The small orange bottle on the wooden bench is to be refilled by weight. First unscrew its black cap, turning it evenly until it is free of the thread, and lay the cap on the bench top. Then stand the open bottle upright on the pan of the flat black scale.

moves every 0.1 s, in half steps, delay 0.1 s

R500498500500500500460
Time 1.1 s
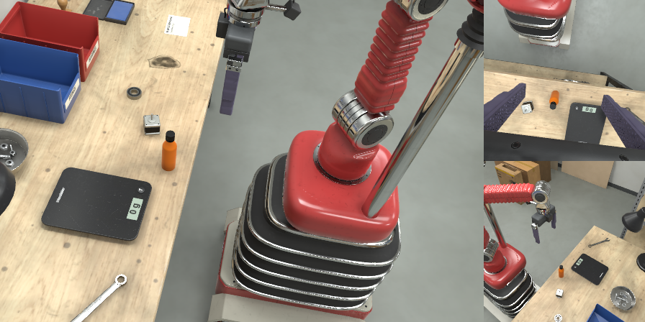C550 R524680446500600500487500401128

R498502501500512500460
R493508504498530501460
R483518506498554501500
R475526508498576501500
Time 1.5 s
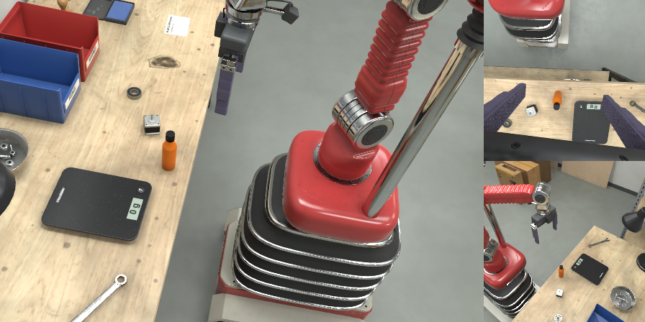C550 R523683447500600500465500406123

R470538511500588500460
R463546515500592500460
R455556518500594500460
R454562519500594500460
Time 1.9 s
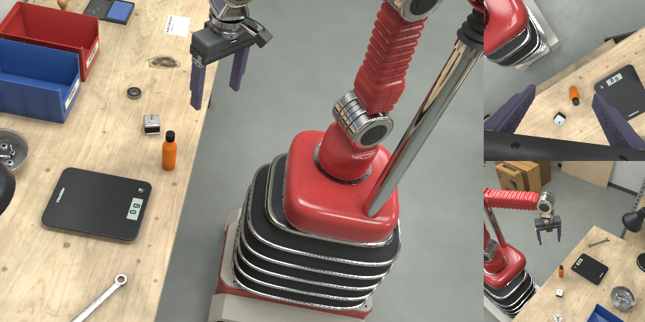C550 R516691449500600500419500441091

R454564519500592500460
R455566518498592501460
R457564517499594503460
R461562515501594502460
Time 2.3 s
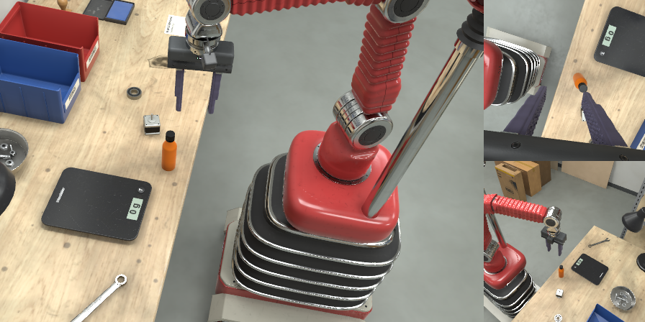C550 R506705453501600499400501506055

R466556513500592500462
R474546511498592501500
R481532507499580503500
R487522505501562502500
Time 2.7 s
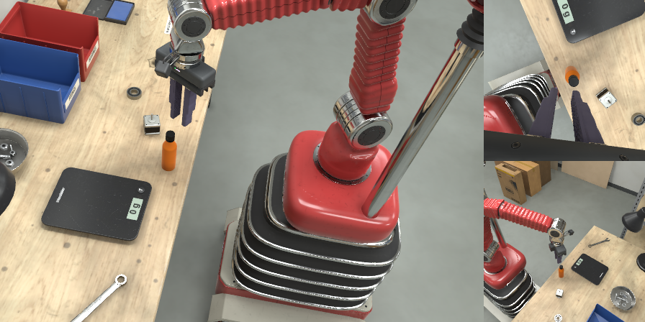C550 R500717456500600499426501567019

R493512504500538500500
R496504502500516500500
hold
hold
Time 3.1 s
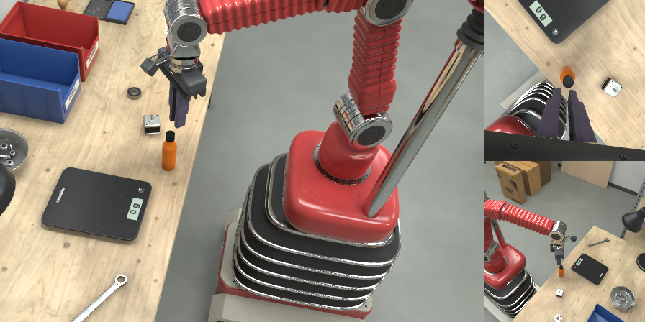C550 R498720456500600500444500583013

R502496499
hold
hold
R502494499
hold
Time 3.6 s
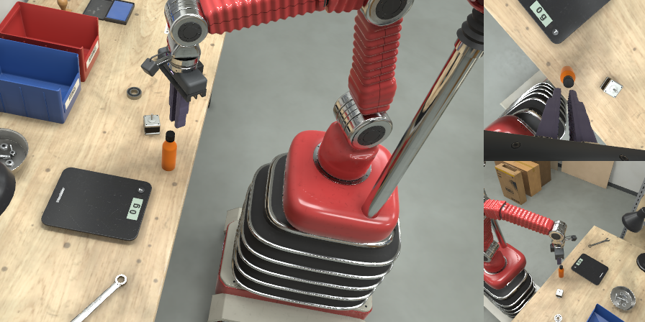C550 R498719456500600500444500583013

hold
hold
R494508501
R487520500
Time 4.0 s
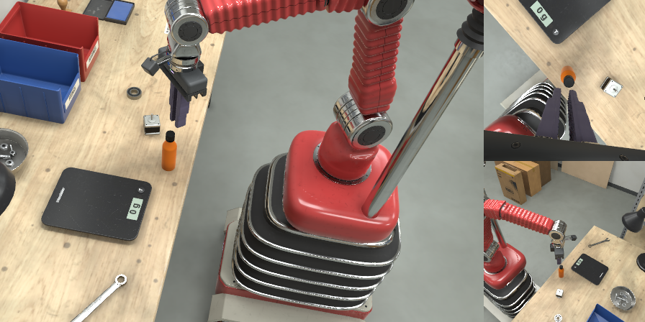C550 R498719456500600500443500582013

R484536499
R486542498
R491538500
R498528501
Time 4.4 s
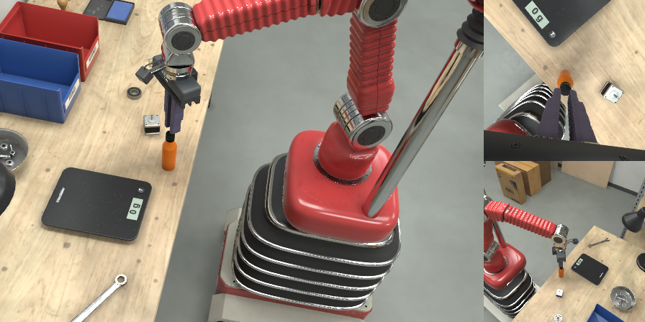C550 R495726456500600500443500582013

R500524500
R502522499
R502532499
R503538501
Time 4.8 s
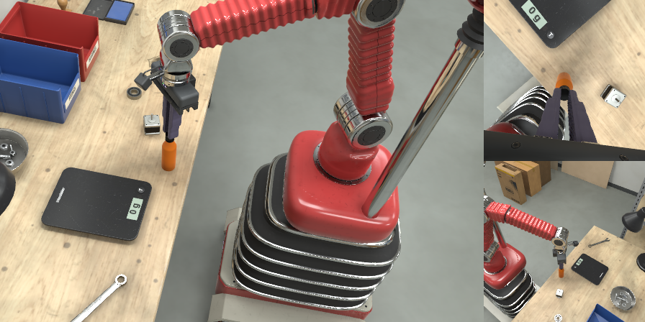C550 R495729456499600500443500582013

R503540501
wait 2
R503546501
R503552501501498497500
R503554501501486497500
R503554501501472497500
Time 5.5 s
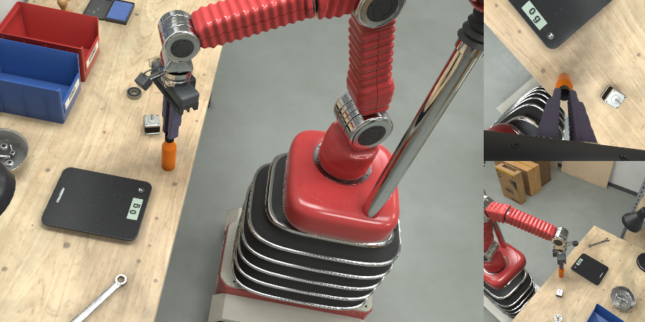C550 R495729456499600499443500582013

R503554501502454499500
R503554501504438498500
R504554500504430498500
R505554502501428497500
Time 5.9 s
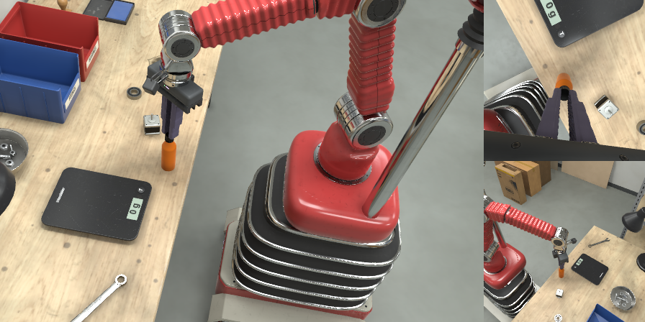C550 R495729456498600499421499562013

R504554503501428497500
R503554501503432496500
R504554500504444498500
R504554500502458499500
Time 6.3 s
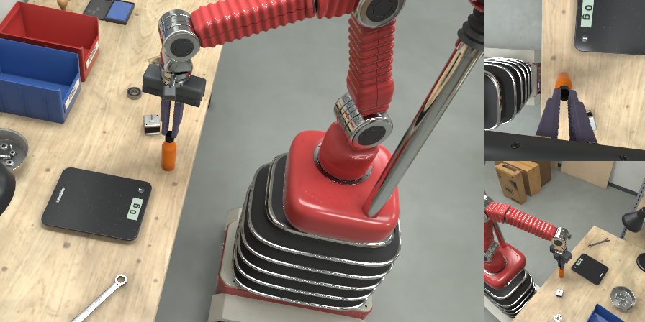C550 R494729456499600499401499516013

R504554500501476497500
hold
hold
R504540500
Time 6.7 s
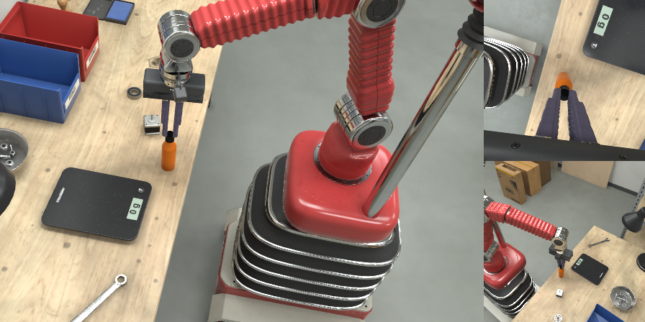C550 R495729456499600500400499497013

R504526500
R503508501
R503494501500500500520
R503492501
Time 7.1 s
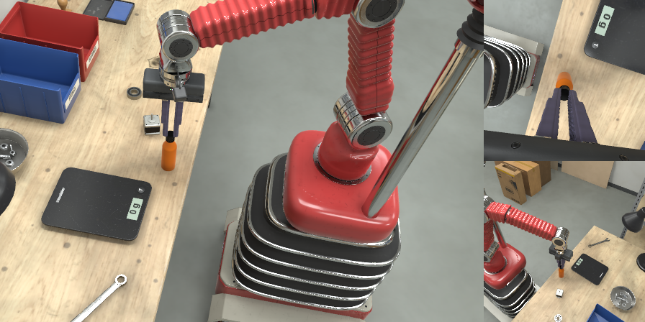C550 R495729456500600500400500497013

R502492499
hold
hold
hold
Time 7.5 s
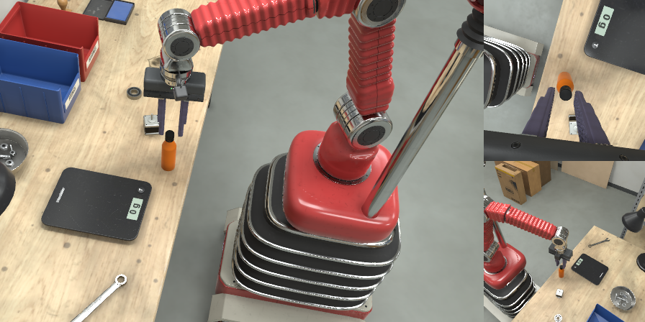C550 R495728456500600500400500497033

R500498500
R500506500
R500514500
R500518500
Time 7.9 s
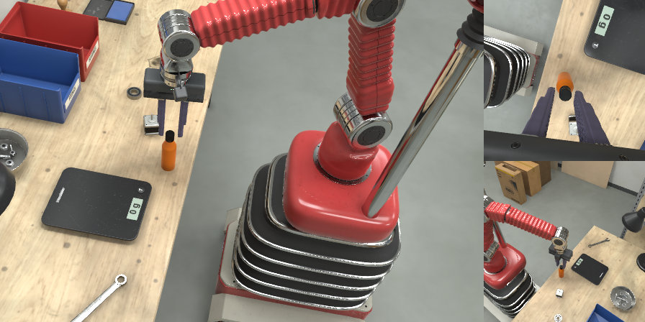C550 R495729456500600500400500497033

R501518502
hold
hold
hold
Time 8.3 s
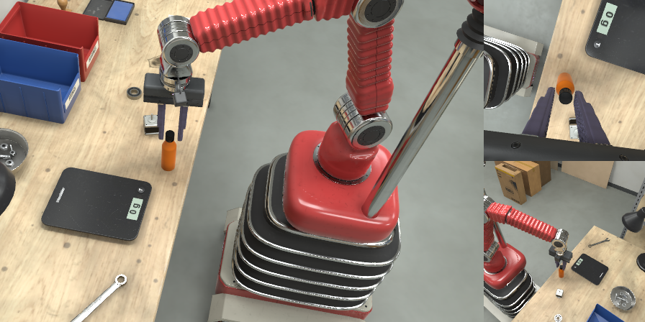C550 R495732456500600500400500497033

R502498499500500500467
hold
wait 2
R500498500
hold
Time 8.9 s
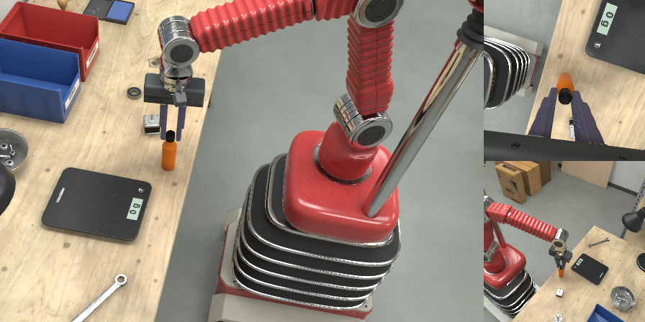C550 R495733456500600500400500497021

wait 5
R500498500
hold
R498500501
hold
hold
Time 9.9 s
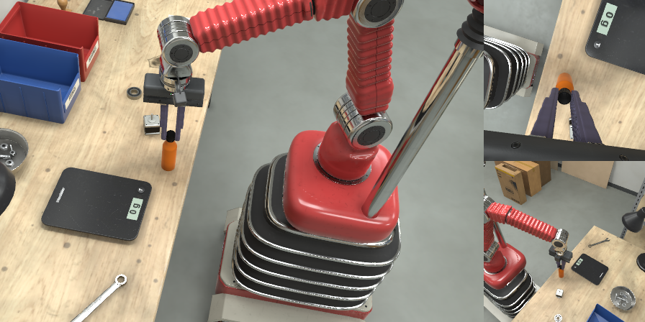C550 R495733456500600500400500497021

hold
R500504500
R500510500501496502500
R500510500501480502500
R500510500500460500500
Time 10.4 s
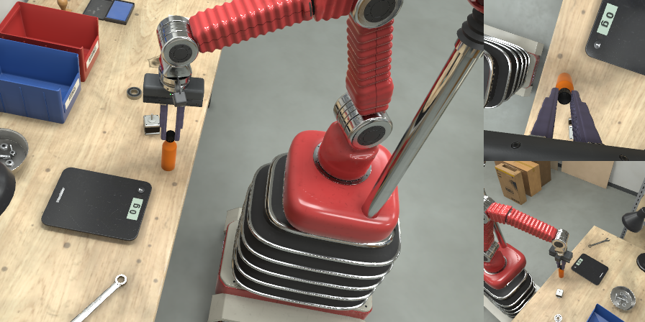C550 R495733456500600500400500495021

R500510500500434500500
R500510500501412502500
R502510499501402502500
R502510499501400502500
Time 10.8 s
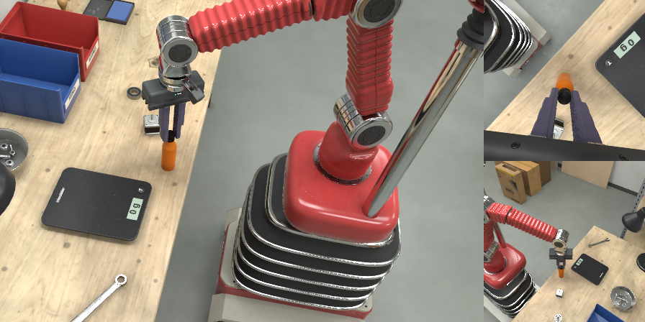C550 R495733456500600500416500446021

R500510500501400502500
R500510500500400500500
R500512500500400500500
R502512499501400502500
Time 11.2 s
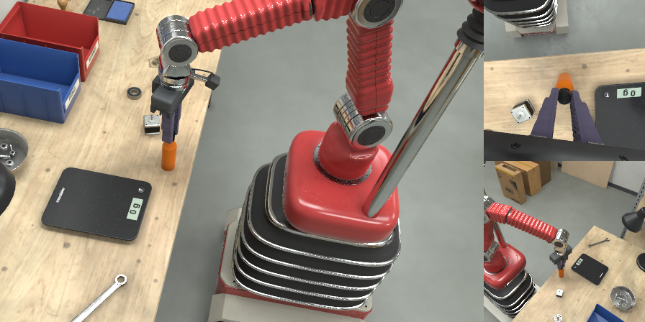C550 R495732456500600500473500404021

R502512499501400502500
R502512499500400500500
R502512499502400499500
R503512501500400500500
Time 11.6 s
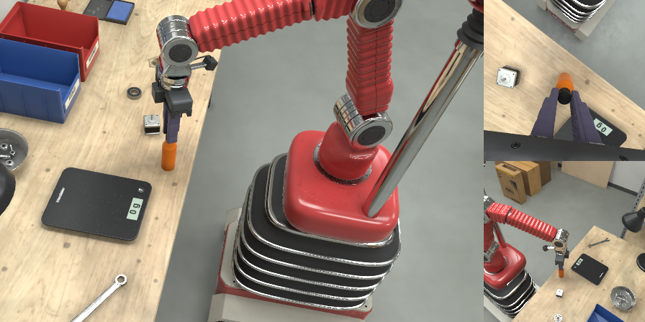C550 R495732456500600500552500414021

R503512501500400500500
R503512501500400500500
R502512499503398501500
R503514501503398501500
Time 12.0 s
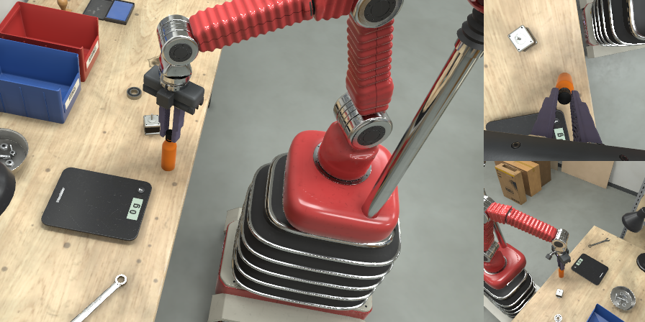C550 R495732456500600499593500462021

R503514501502400499500
R501514502502400499500
R501514502502400499500
R503514501502400499500
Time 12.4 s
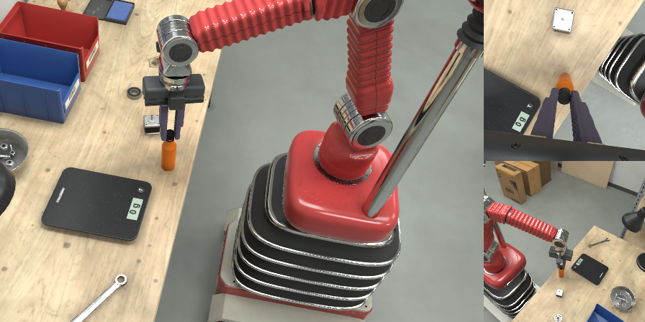C550 R495732456500600500594500534021

R503514501503400501500
R503514501503404501500
R501514502502420499500
R501512502502442499500
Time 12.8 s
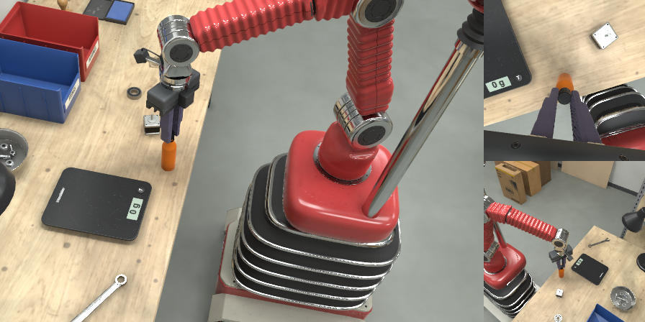C550 R495732456500600500545500589021

R504504503500468500500
R504492503
R501478502
R500466500
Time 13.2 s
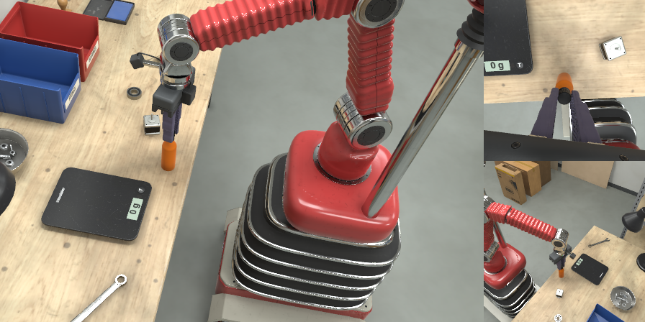C550 R495730456500600500533501595021

R502466499
R502470499
hold
R500492500
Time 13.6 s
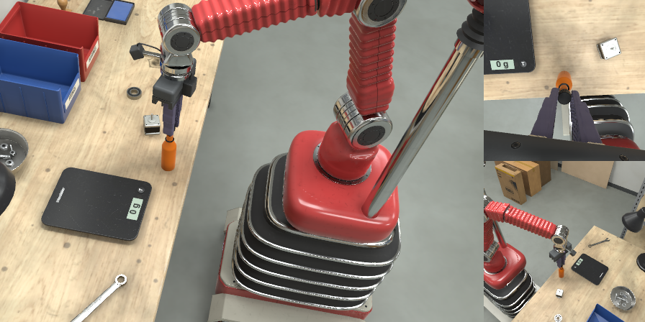C550 R495725456500600500533501595021

hold
hold
R486498503
R470498506
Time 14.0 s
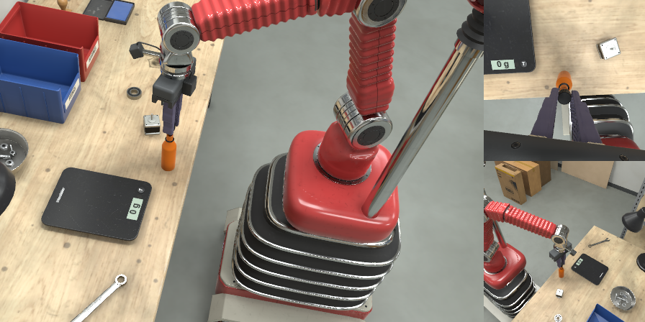C550 R495725456500600500533500595021

R446498512
R429502514
R423524517
R433550514
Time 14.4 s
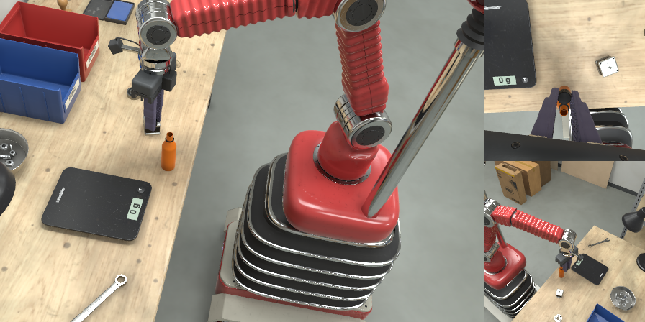C550 R482726458500600499533500595021

R459576507
R484590504
R498596501501500502500
R502592499
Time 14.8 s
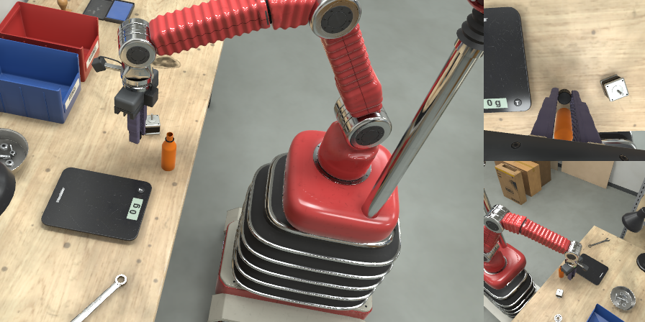C550 R475745460500600500533500595021

R502578499
R500558500
R500540500
R502524499
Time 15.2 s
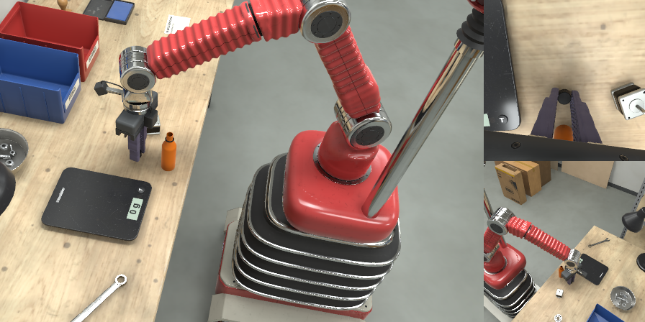C550 R475758460500600500533500595021

R502510499
hold
hold
R500498500
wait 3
R502498499500500500512
hold
hold
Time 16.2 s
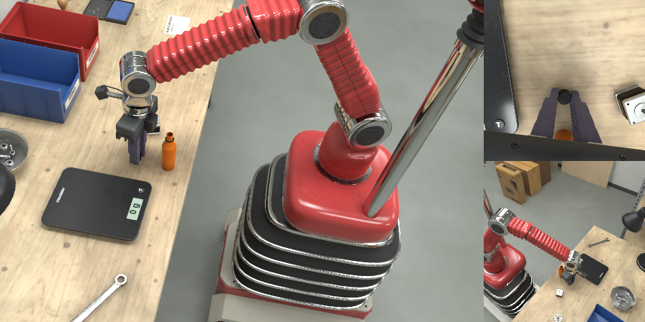C550 R475760460500600500533500595021

hold
hold
hold
R501494502500500500531
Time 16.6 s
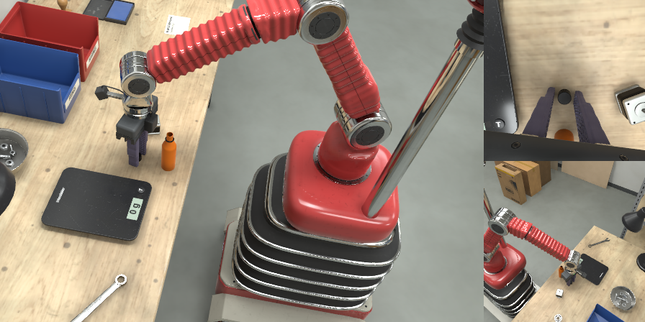C550 R475760460500600500533500595033

R501482502
R500466500
R502446499
R511436499
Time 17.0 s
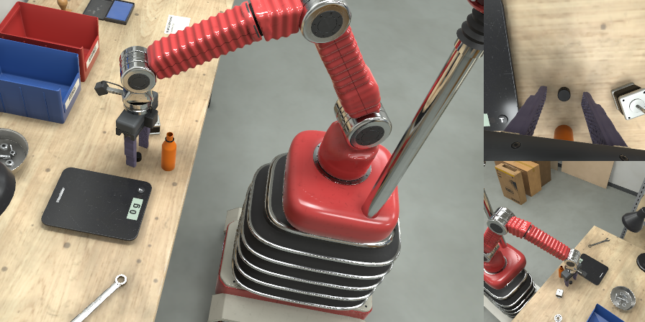C550 R475756460500600500533500595063

R527438500
R539452498
R539470498
R529486499
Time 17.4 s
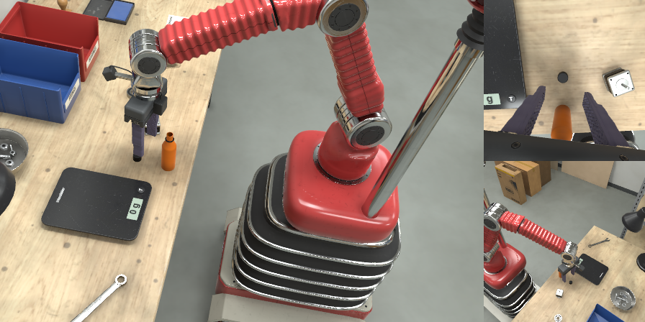C550 R481745459500600500532500595064

R513494500
hold
hold
R512504496
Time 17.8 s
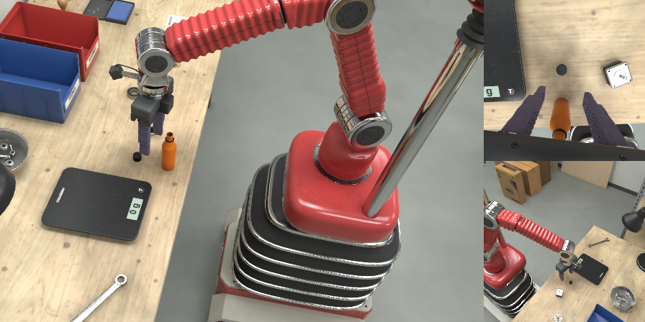C550 R483744459500600500533500595064

R523510493
R538516487
R547522483500500500480
R544520485
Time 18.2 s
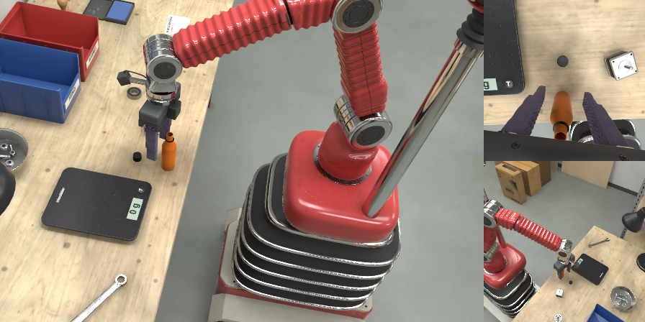C550 R489747458500600500532500595064

R530514489
R517506494
hold
hold
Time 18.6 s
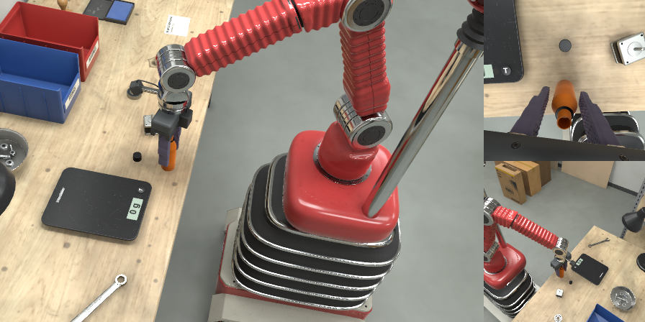C550 R495750456500600500533500595046

R501498502500500500487
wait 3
R500498500500500500495
hold
hold
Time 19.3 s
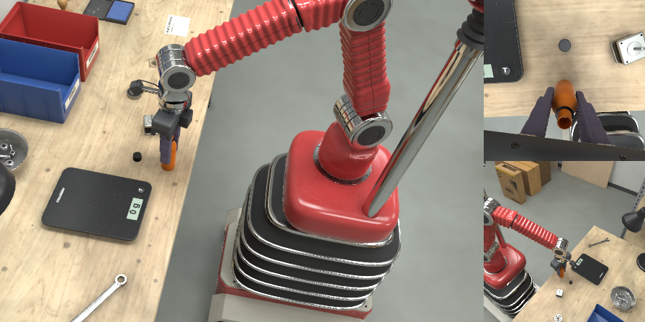C550 R495750456500600500533500595035

R500482500
R499464498
R495440494
R487426487
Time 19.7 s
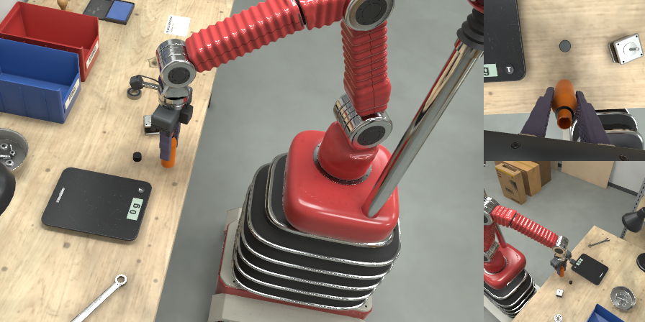C550 R494745456500600500533500595035

R466432468
R444452448
R429476435
R424492431
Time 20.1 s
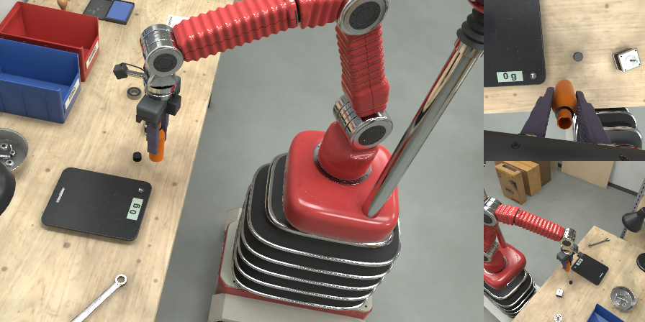C550 R486733447500600500533500595035

R422500430
R424498429
R424498429
R424500431
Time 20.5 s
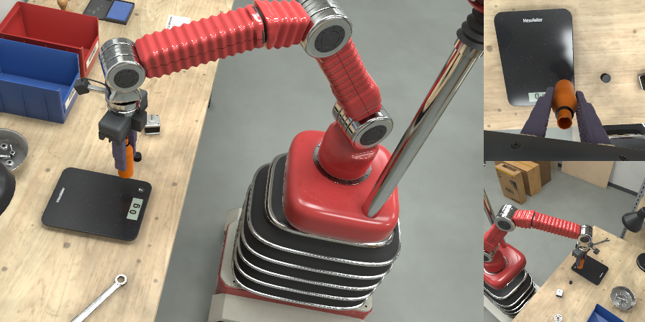C550 R469733432500600500533499595035

R429506435
R437514442
R459522463
R480526483
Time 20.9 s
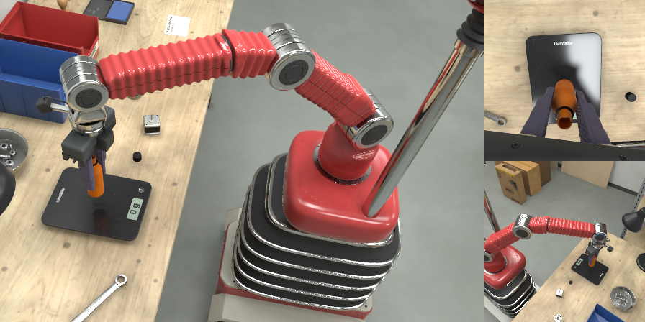C550 R455735419500600500533499595035

R496516496
hold
hold
hold
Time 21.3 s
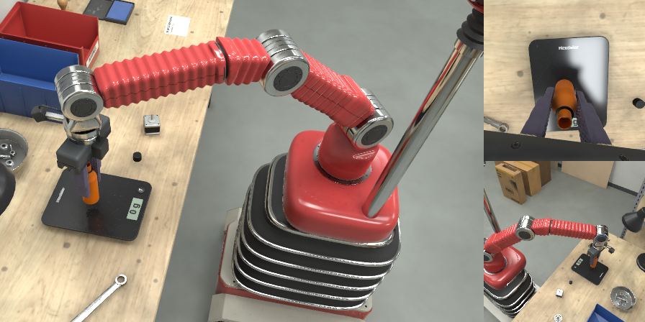C550 R454738418500600500533500595035

hold
R500508500
R500520500
R500526500
R500524500
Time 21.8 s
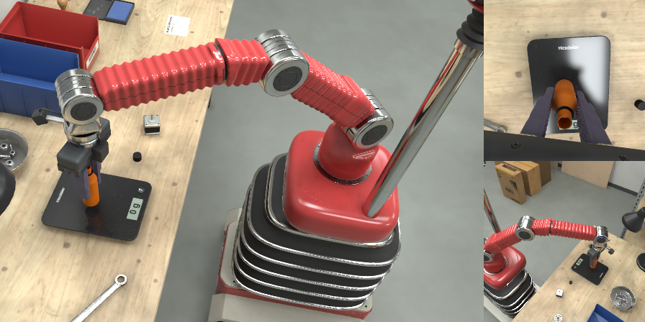C550 R454741418500600500533500595035

R502520499
R502512499
R502506499
R500500500
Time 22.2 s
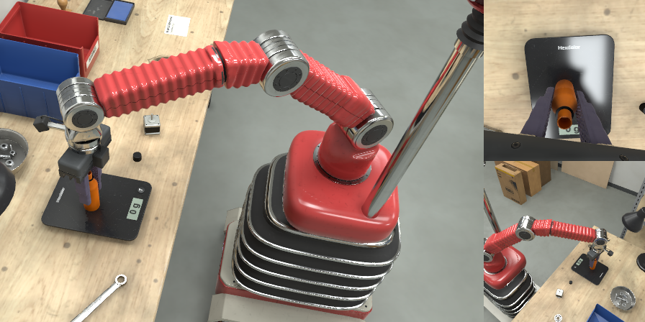C550 R454746418500600500533500595035

hold
hold
R501500502500500500513
hold
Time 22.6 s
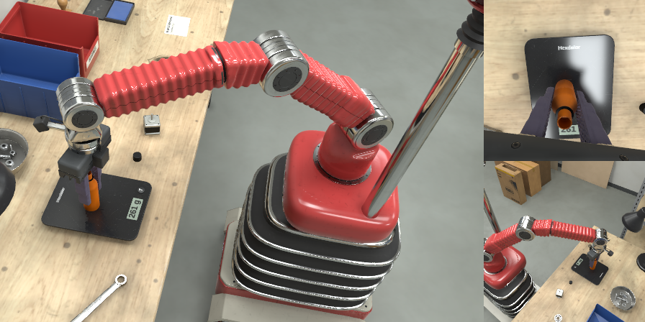C550 R454746418500600500533500595035

hold
hold
hold
hold
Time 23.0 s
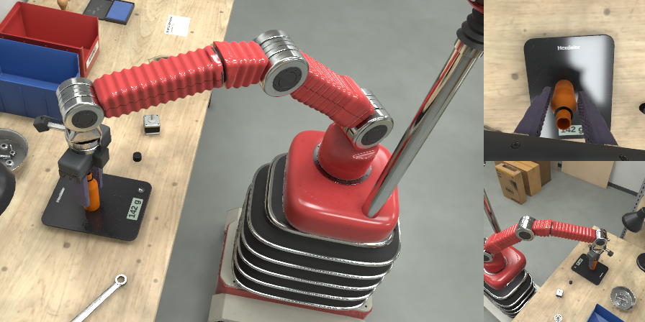C550 R454746418500600500533500595048

R502494499500500500527
R502482499
R502468499
R500444500
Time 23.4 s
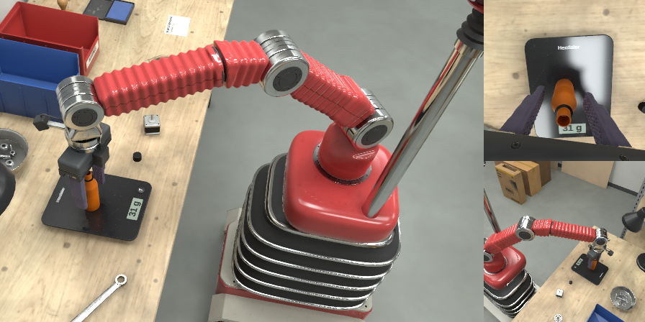C550 R454744418500600500533500595071

R500424500
R500410500
R503406501
R503408501
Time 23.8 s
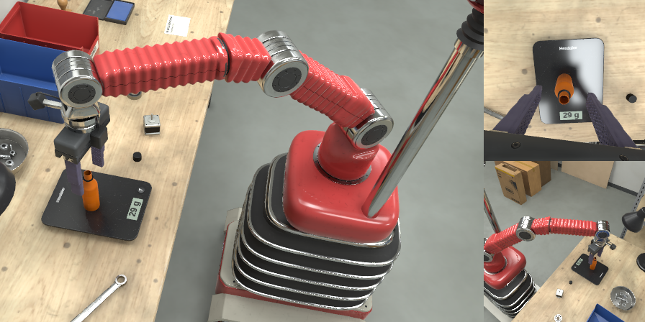C550 R454728418500600500533500595075

R502418499
R502438499
R502458499
R501478502
